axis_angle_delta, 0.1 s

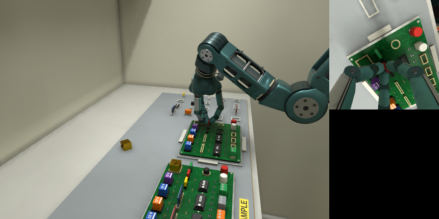R 432 -201 54, -12 4 -99, -28 96 7, 3, tips 0 -8 151, 11 6 153, -8 4 150. Base. Camera 560 524 388, 1 -92 -38, -100 -1 0

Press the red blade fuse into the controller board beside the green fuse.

position: 0.0 0.0 -0.2; gripper: 0.0; thumb: 0.1 0.4 -0.3; index: -1.6 -1.1 -1.1; middle: 0.6 0.2 -0.2
base: 0.0 0.0 0.0
